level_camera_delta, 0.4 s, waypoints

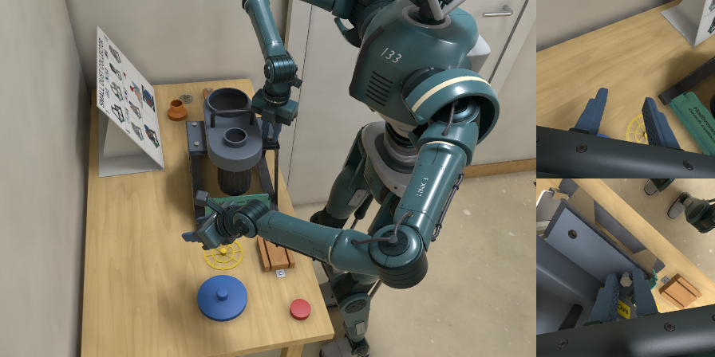R 62 861 998, -4 100 2, 90 4 -43, 19. L -109 898 700, -61 69 39, 53 0 85, 45. Base. Camera 1084, 5 72 70, 100 -6 0

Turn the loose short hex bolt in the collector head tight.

R500499500502477500490 L500500500 B500500500
